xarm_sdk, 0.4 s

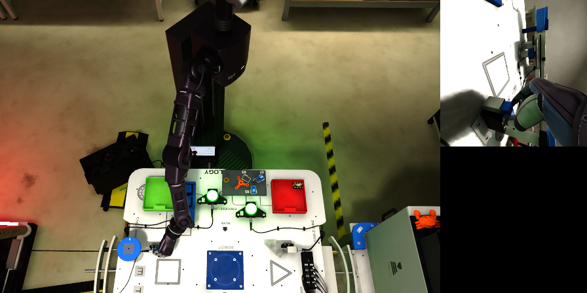R 330 -662 57, -46 -45 -77, 70 -71 0, 9, tips 13 23 104, 13 53 106, 5 36 62, -9 34 55, -18 33 50. Base. Camera 691 -686 1523, -31 33 -89, 72 70 0
arm.set_servo_cartesian([329.8, -661.7, 56.6, -180.0, 40.1, 44.8])
arm.set_gripper_position(97)
arm.move_thumb(12.7, 22.9, 104.2)
arm.move_index(12.8, 53.2, 105.9)
arm.move_middle(5.2, 36.2, 61.8)
arm.move_ring(-8.7, 33.6, 55.2)
arm.move_little(-18.2, 33.2, 49.6)
base.move(0.0, 0.0, 0.0)

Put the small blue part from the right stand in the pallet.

arm.set_servo_cartesian([329.8, -661.4, 56.8, -180.0, 40.1, 44.8])
arm.set_gripper_position(0)
arm.move_thumb(13.7, 35.0, 101.1)
arm.move_index(14.8, 42.5, 101.8)
arm.move_middle(5.2, 36.3, 57.9)
arm.move_ring(-8.7, 33.6, 51.7)
arm.move_little(-17.7, 33.2, 47.6)
base.move(0.1, 0.0, 0.0)
